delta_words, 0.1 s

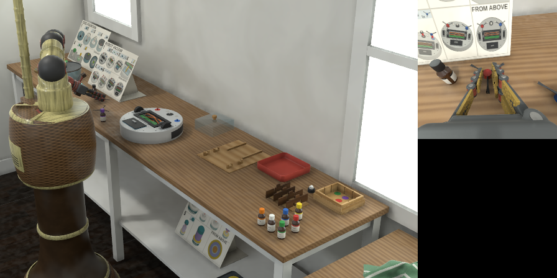R -653 1370 3557, 71 55 45, 53 1 -85, 22. Base. Camera 1400, 0 42 91, 100 0 0

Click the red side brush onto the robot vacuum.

R up 2 tipaway 0 close 22 B500500500
